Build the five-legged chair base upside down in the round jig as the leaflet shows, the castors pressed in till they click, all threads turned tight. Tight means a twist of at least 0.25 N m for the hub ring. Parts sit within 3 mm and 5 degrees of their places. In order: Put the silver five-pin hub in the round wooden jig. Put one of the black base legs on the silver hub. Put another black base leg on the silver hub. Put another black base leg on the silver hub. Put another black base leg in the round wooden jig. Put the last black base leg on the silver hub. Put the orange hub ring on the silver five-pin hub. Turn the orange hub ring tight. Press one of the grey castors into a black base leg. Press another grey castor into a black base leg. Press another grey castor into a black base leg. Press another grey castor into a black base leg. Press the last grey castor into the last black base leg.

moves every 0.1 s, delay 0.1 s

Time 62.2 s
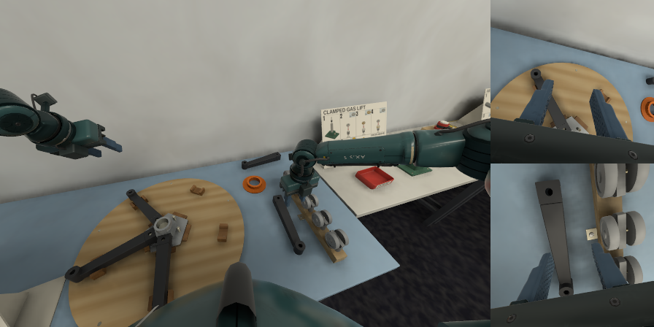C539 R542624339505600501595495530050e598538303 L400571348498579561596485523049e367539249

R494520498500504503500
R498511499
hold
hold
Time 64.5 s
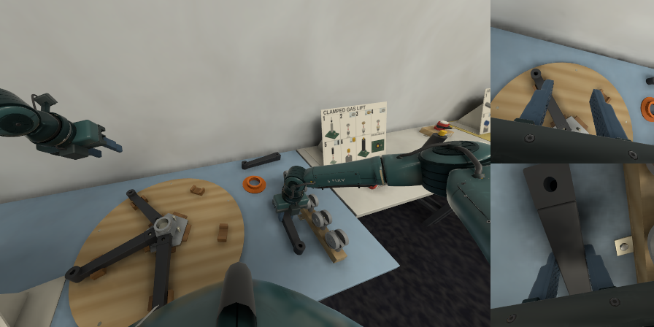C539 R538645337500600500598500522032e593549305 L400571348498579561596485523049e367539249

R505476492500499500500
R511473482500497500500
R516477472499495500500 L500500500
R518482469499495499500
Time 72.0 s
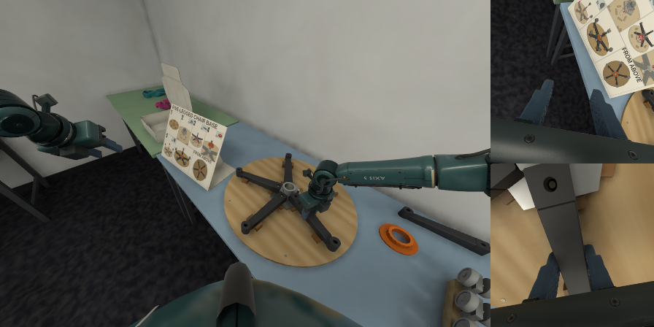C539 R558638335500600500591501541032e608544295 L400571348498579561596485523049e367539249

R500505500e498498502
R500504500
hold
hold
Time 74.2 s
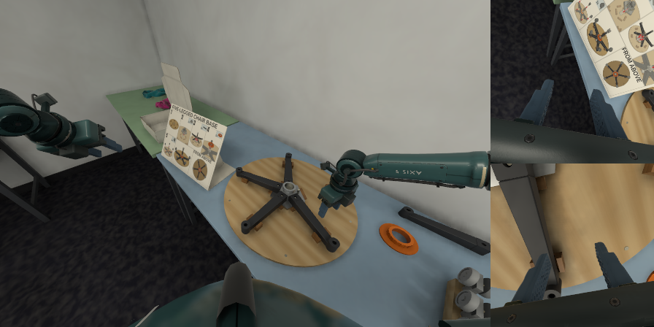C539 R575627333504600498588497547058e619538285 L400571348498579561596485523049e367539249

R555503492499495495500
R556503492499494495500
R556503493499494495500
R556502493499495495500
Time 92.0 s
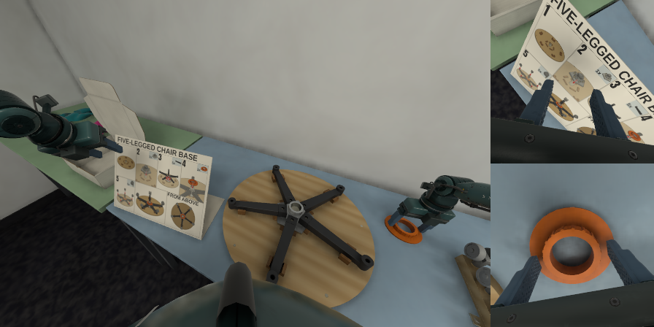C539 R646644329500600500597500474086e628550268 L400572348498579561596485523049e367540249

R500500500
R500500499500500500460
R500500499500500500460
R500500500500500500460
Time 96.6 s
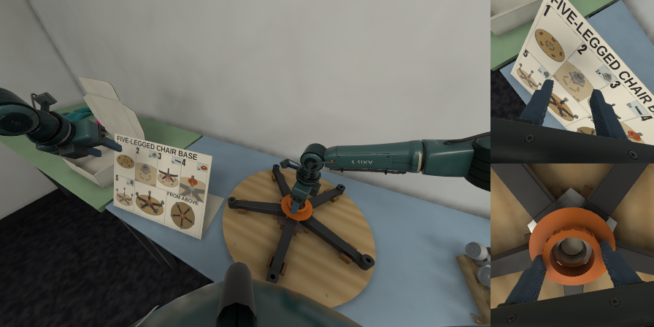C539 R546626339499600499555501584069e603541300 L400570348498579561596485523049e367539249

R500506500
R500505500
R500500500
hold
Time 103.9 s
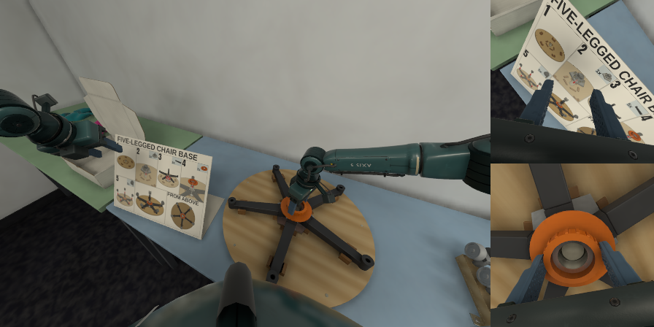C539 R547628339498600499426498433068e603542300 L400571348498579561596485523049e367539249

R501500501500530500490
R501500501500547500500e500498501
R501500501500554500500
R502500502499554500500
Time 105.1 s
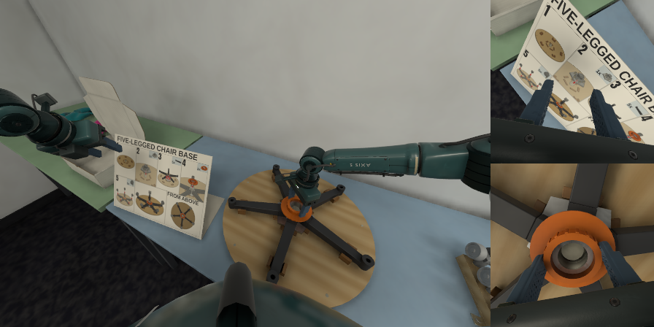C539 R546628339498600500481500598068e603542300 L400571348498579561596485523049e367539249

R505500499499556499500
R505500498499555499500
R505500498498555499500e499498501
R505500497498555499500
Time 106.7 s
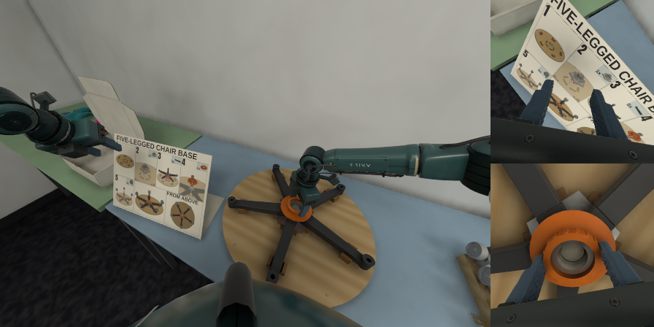C539 R547628339500600499498499400068e603544299 L400570348498579561596485523049e367539249

R500500499500526501500
hold
hold
R500500499500500500511
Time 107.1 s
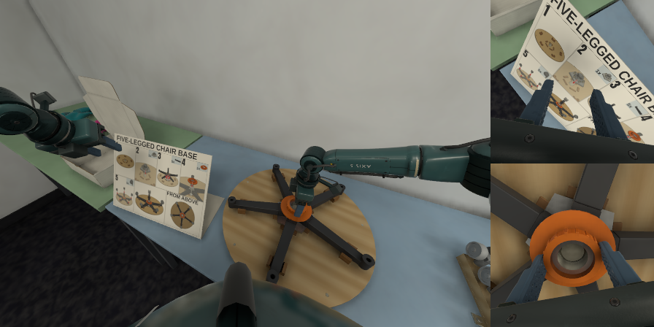C539 R547628339499600499475499403068e604544299 L400570348498579561596485523049e367539249

hold
hold
hold
hold
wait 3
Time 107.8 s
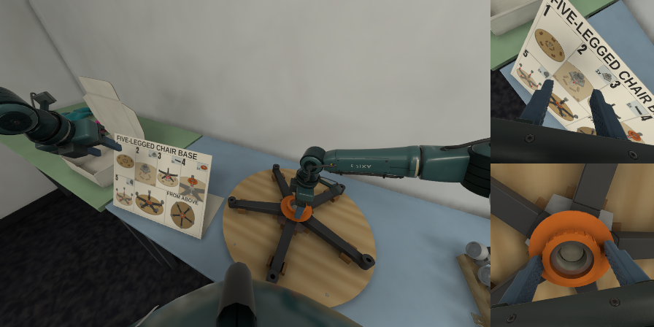C539 R547628339499600499475499403079e604544299 L400570348498579561596485523049e367539249

R499500501500499500500
R499500501500482500500e499495501
R499500500500460500500
R500499500501449500500
R500500500501446500500
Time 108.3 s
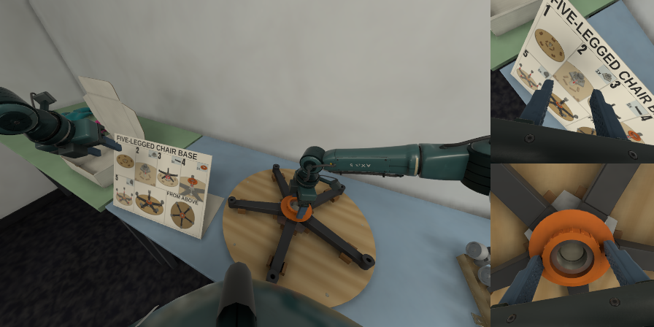C539 R546628339499600499504499400079e603543300 L400570348498579561596485523049e367539249

R500500500500446500500
R500500500500446500500e500497500
R500500500501446500500
R500500500501446500500
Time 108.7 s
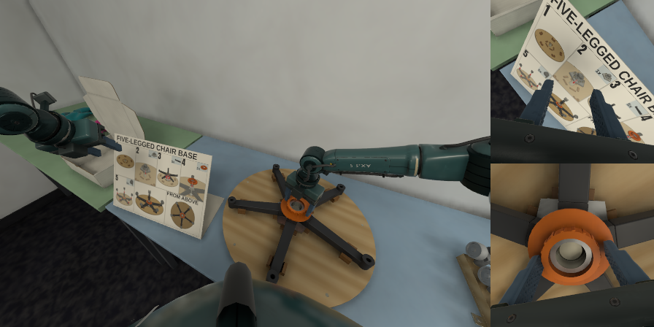C539 R546628339499600499575500434079e603543299 L400570348498579561596485523049e367539249

R500501500500447500500
R500500501500447500500e499496501
R500500500501446500500
R500499500501446500500
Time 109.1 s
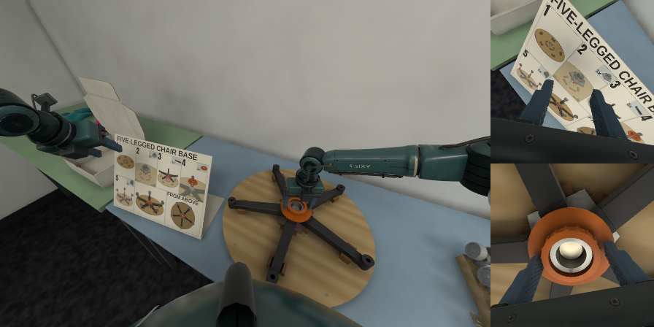C539 R546629339499600499598501519079e603543300 L400571348498579561596485523049e367539249

R500500500501447500500
R500500500500446500500
R500500500500446500500e499497501
R500500500501446500500
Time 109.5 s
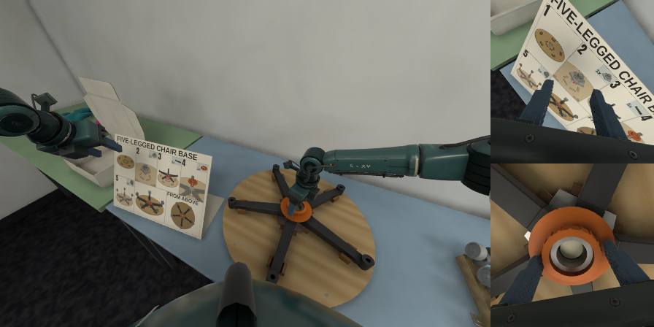C539 R546629339499600499554501584079e603543300 L400571348498579561596485523049e367539249

R500500500501446500500
R500500500500446500500
R500500500500446500500
R500500500501447500500e499497501
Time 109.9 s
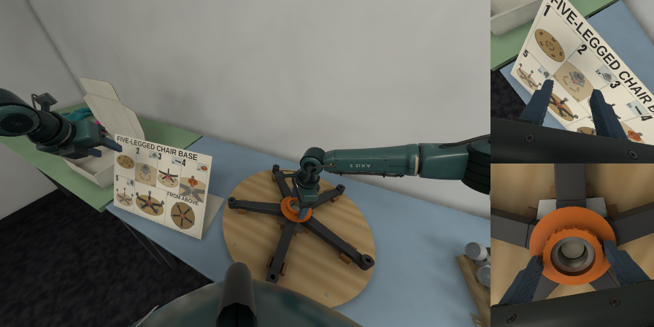C539 R547629339499600499476500597079e603543300 L400571348498579561596485523049e367539249

R500500500501446500500
R499499500501446500500
R500500500500446499500
R501500500500447499500
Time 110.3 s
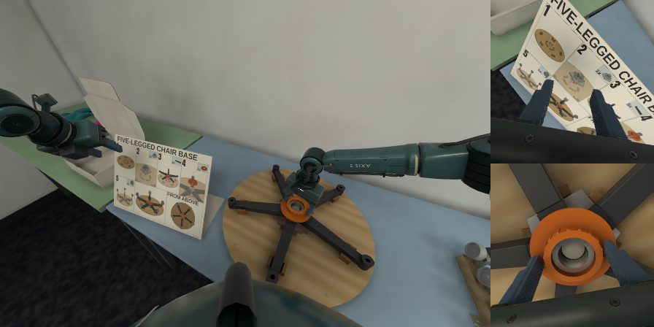C539 R546629339498600500418499558079e603542300 L400571348498579561596485523049e367539249

R500500500500446500500e499498502
R500500500501446500500
R500500500501447500500
R500500500500448500500
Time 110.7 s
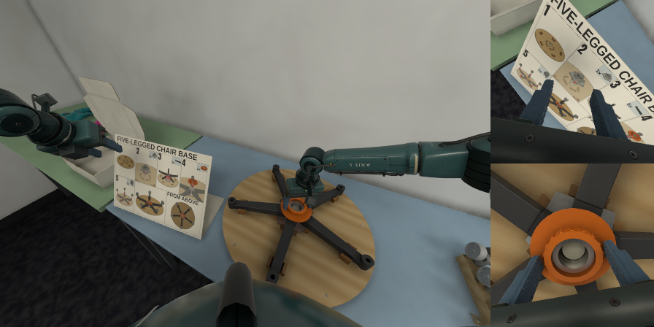C539 R547629339499600500404499471079e603542300 L400571348498579561596485523049e367539249

R500500500500464500500
R500500500500485500500
hold
R500500500500501500460
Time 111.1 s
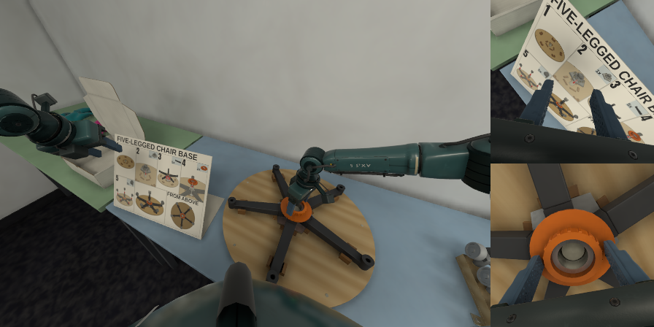C539 R546629339499600499425499434079e603542300 L400571348498579561596485523049e367539249

R500500500500501500460
R500500500500500500460
R500500500500500500460
R500500501500502500490
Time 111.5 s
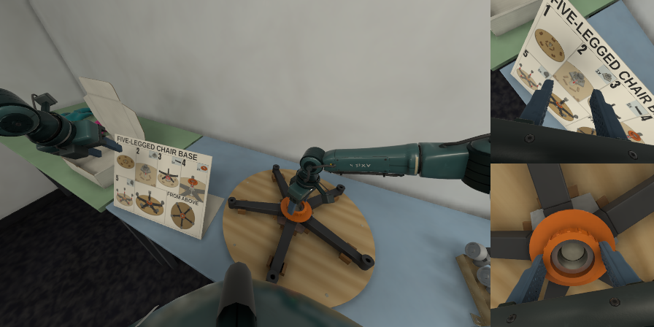C539 R546629339498600499425498434067e603542300 L400571348498579561596485523049e367539249

R500500501500518500490e498498502
R500500501500540500490
R500500501500551500500
R501500501499554500500
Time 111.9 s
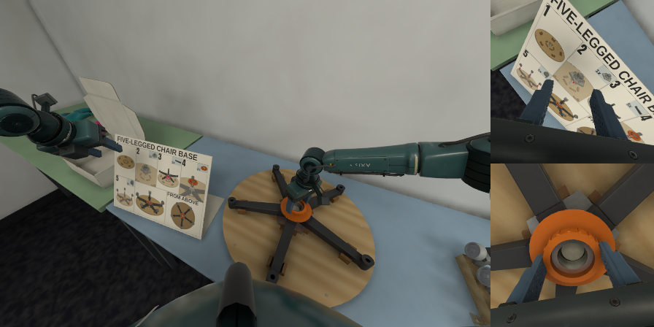C539 R546629339499600500405499468067e603542300 L400571348498579561596485523049e367539249

R501501501499555500500e499499501
R501501501499555500500
R501501501499555500500
R502501501499554500500
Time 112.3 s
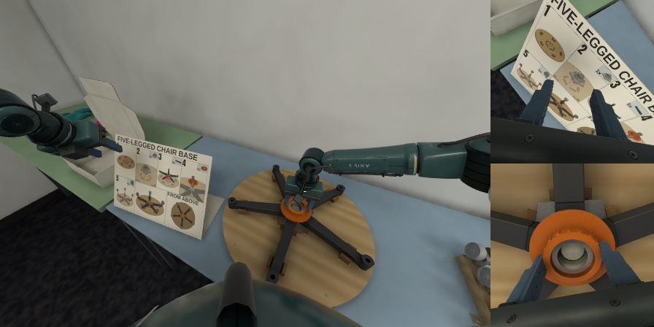C539 R546629339499600500407499537067e603542300 L400571348498579561596485523049e367539249

R502501500499555501500
R502501500499555501500e502498499
R502501500499554500500
R503501500499554500500
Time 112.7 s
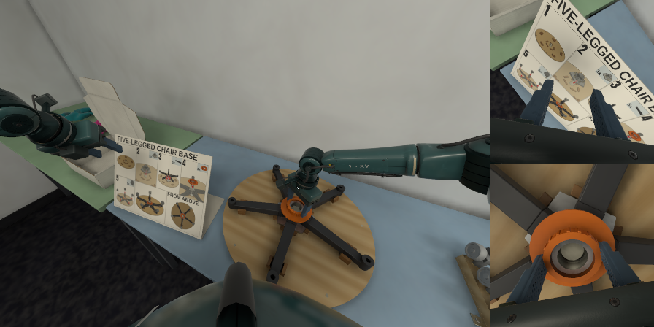C539 R546629340499600500472500596067e602542300 L400571348498579561596485523049e367539249

R503501499499555500500
R503501499499555500500
R503501499499555500500
R503501498499555500500e500500500
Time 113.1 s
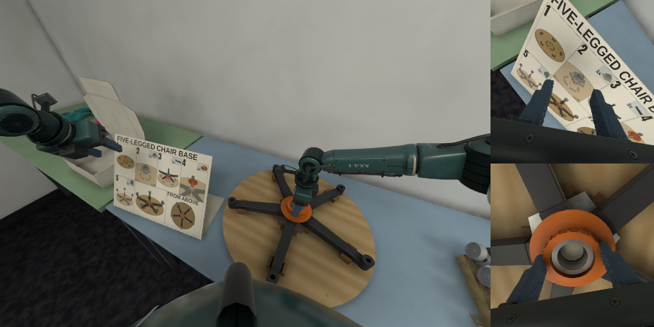C539 R546629340499600500551500586067e603543300 L400571348498579561596485523049e367539249

R502501498499555501500
R502501498499555501500
R502501498499554501500
R502501497499554501500e503500498
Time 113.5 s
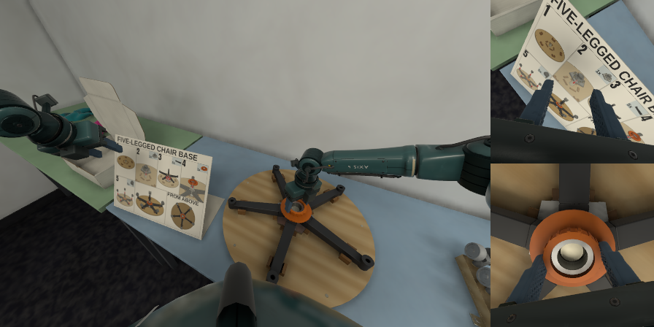C539 R546630340500600501598500522067e603544300 L400571348498579561596485523049e367539248

R501501497499554502500
R501501497499554502500
R501501497499555502500
R500501498499554502500e503499498
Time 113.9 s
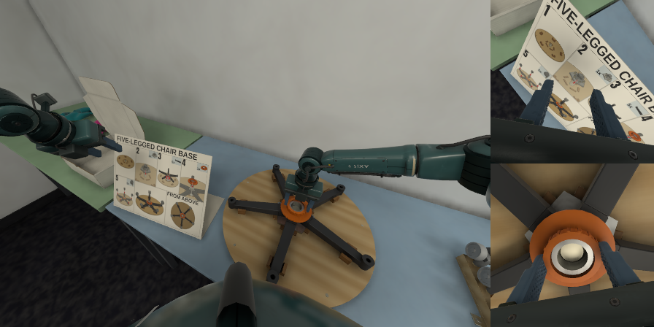C539 R546629340501600500583500444067e603544300 L400571348498579561596485523049e367539248

R500501498499554502500
R500501498500554502500
R500501498500554502500
R500501499500553502500
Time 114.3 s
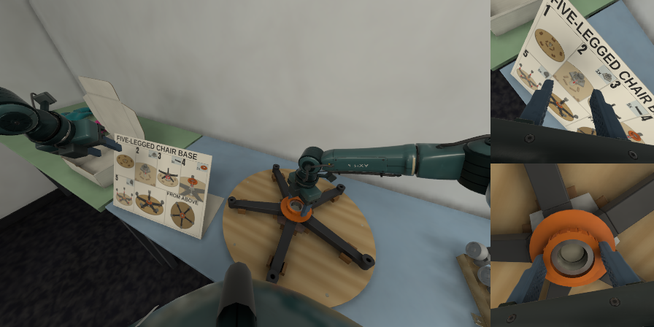C539 R547629340500600499516499401067e603544300 L400570348498579561596485523049e367539249

R499501499501536502500
R500501499501515501500
hold
hold
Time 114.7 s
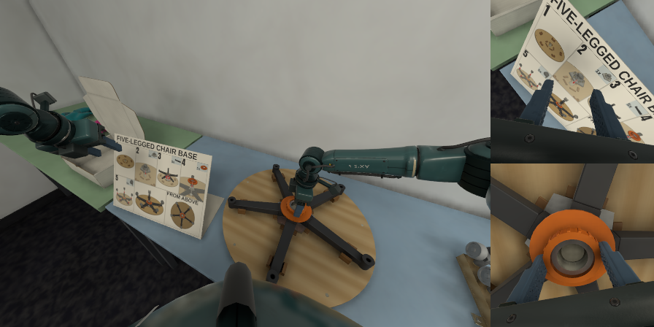C539 R547629339500600499474499404067e603544300 L400570348498579561596485523049e367539249

R500500500501499501512
hold
hold
R500500500
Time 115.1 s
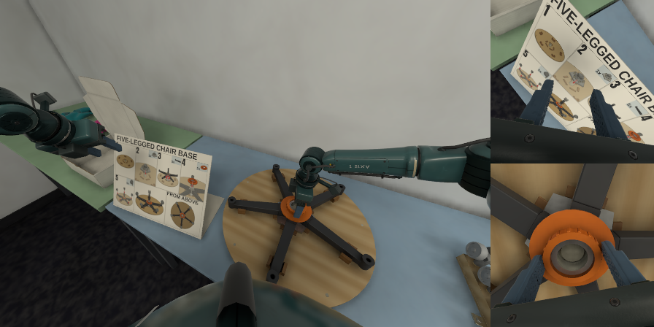C539 R547629339499600499474499403079e604544299 L400570348498579561596485523049e367539249

R500500500500492500500
R500500500500471500500e499497501
R499500500501453500500
R499500500501446500500
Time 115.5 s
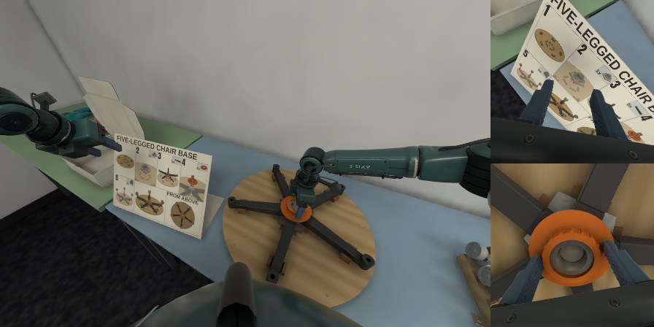C539 R547629339499600499503499400079e603544299 L400570348498579561596485523049e367539249

R500500500500446500500
R501500500500446500500e500497500
R500500500501446500500
R500500501501446500500
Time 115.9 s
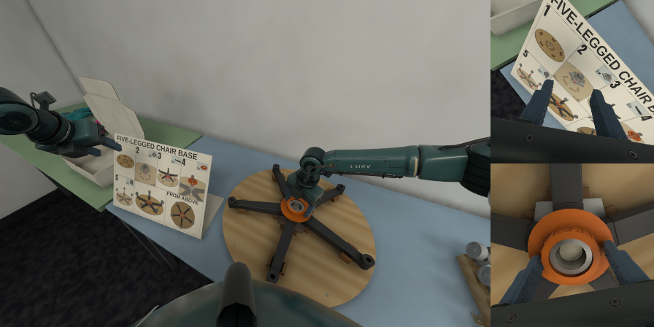C539 R547629339498600499575501434079e603544299 L400570348498579561596485523049e367539249

R500501500501446499500
R500500500501445500500e499496501
R500500500500446500500
R500499500500446500500
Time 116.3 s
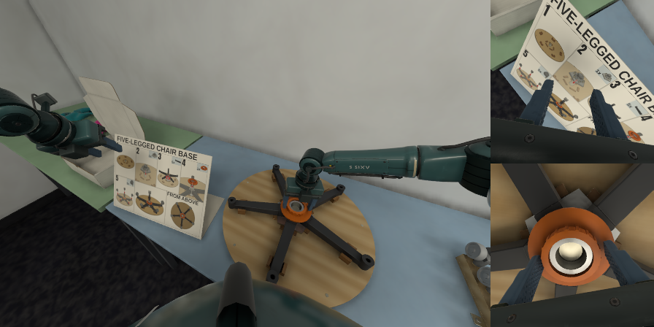C539 R546630339499600500600501499079e603543300 L400571348498579561596485523049e367539249

R500500500500446500500
R500500500501445500500
R500500500501446500500e499497501
R500500500500446500500
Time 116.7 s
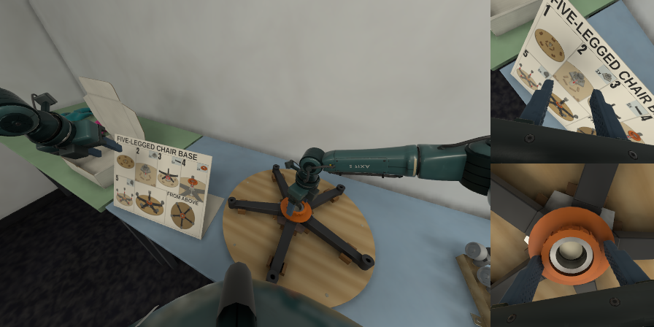C539 R546629339499600500561501579079e603543300 L400571348498579561596485523049e367539249

R500500500500445500500
R500500500501446500500
R500500500501446500500
R500500500500446500500e499497501
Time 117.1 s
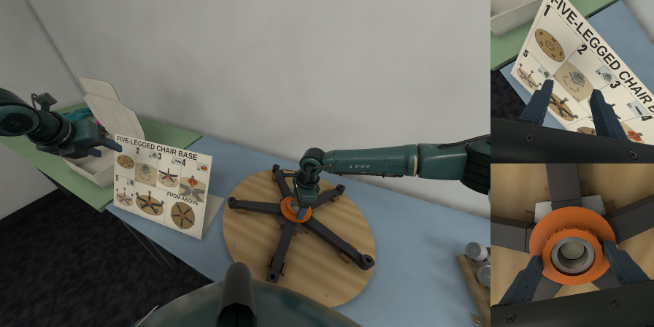C539 R547629339499600500494500600079e603543300 L400571348498579561596485523049e367539249

R500500500500446500500
R500500500501446500500
R500500500501446500500
R500500500500446499500
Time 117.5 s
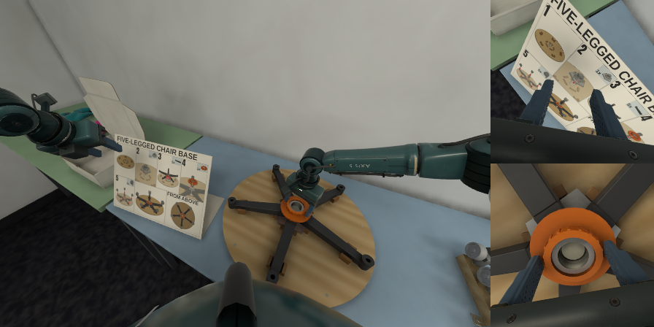C539 R547629339499600500423499564079e603542300 L400571348498579561596485523049e367539249

R500500500500446499500e498497502
R500500500500446500500
R500500500500454500500
R500500500500475500500
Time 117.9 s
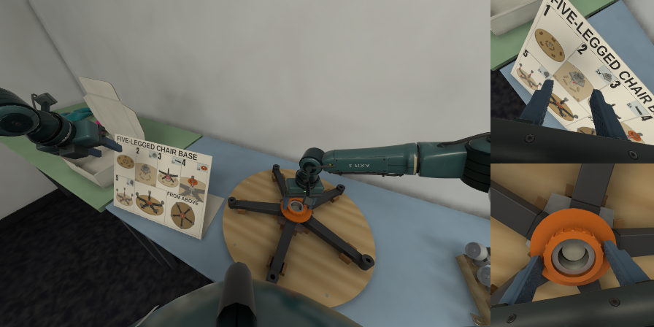C539 R547629339499600499402499479079e603542300 L400571348498579561596485523049e367539249

hold
hold
R500500500500501500460
R500500500500500500460
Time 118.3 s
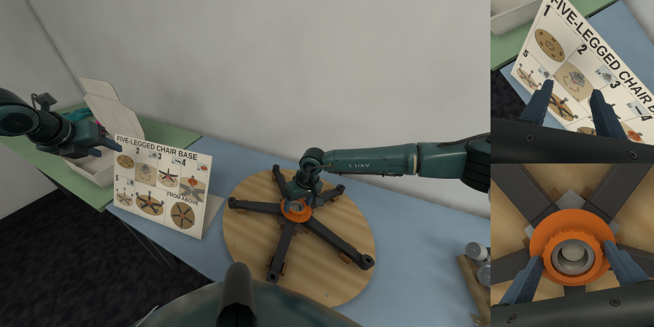C539 R546629339499600499406499466079e602542300 L400571348498579561596485523049e367539249

R500500500500500500460
R501500500500500500490
R501500500500509500490
R501500500500529500490
